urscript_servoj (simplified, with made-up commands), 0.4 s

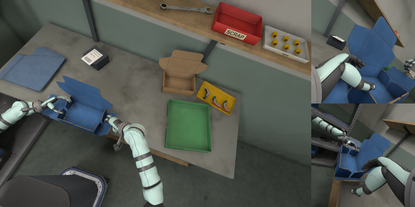R joints 52 68 -39 102 125 -64 -1, 497 -185 994, -10 30 -95, 57 80 19, 55, tips 13 5 104, 18 73 106, 4 73 105. L joints 26 34 -22 88 127 -39 11, 531 101 923, -7 -99 -15, -99 9 -11, 56, tips 14 -6 105, 17 -74 105, 5 -76 105. Torso joints 250. Base. Camera 336 -354 1757, 43 0 -90, 30 -94 15
right: servoj([0.9084, 1.1823, -0.6759, 1.7762, 2.1760, -1.1166, -0.0236])
right: rq_move(82)
right: set_thumb([0.013, 0.005, 0.104])
right: set_index([0.018, 0.073, 0.106])
right: set_middle([0.004, 0.073, 0.105])
left: servoj([0.4525, 0.5972, -0.3806, 1.5423, 2.2130, -0.6737, 0.1977])
left: rq_move(77)
left: set_thumb([0.014, -0.006, 0.105])
left: set_index([0.017, -0.074, 0.105])
left: set_middle([0.005, -0.076, 0.105])
set_torso([0.250])
set_base([0.000, 0.000, 0.0000])

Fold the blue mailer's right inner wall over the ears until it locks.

right: servoj([0.6089, 1.1242, -0.4753, 1.6221, 2.5223, -1.1435, -0.4015])
right: set_thumb([0.013, 0.006, 0.105])
left: servoj([0.4548, 0.5951, -0.3835, 1.5334, 2.2162, -0.6775, 0.2003])
left: rq_move(62)
left: set_thumb([0.013, -0.003, 0.105])
left: set_index([0.018, -0.076, 0.105])
left: set_middle([0.003, -0.076, 0.106])
set_base([0.000, 0.000, -0.0002])
